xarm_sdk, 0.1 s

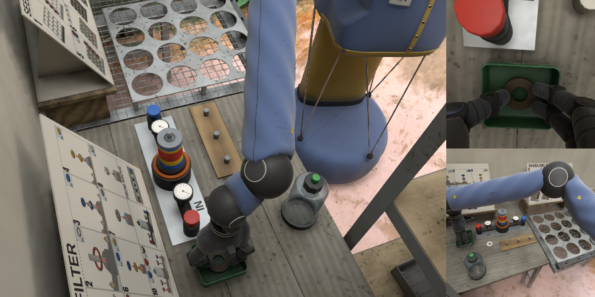R 906 -657 32, 0 0 -100, -28 96 0, 32, tips 0 -28 175, 15 26 177, -15 27 177. Base. Camera 1248 -737 981, -56 9 -82, 7 100 7
arm.set_servo_cartesian([905.5, -657.3, 31.7, 179.7, -0.2, -163.9])
arm.set_gripper_position(179)
arm.move_thumb(0.0, -28.0, 175.4)
arm.move_index(15.2, 26.5, 177.3)
arm.move_middle(-15.2, 26.6, 177.2)
base.move(0.0, 0.0, 0.0)

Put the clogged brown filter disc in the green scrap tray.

arm.set_servo_cartesian([905.5, -657.0, 31.7, 179.7, -0.2, -163.2])
arm.set_gripper_position(196)
arm.move_thumb(0.0, -31.0, 175.9)
arm.move_index(15.2, 29.5, 177.8)
arm.move_middle(-15.2, 29.6, 177.7)
base.move(0.1, 0.0, 0.0)
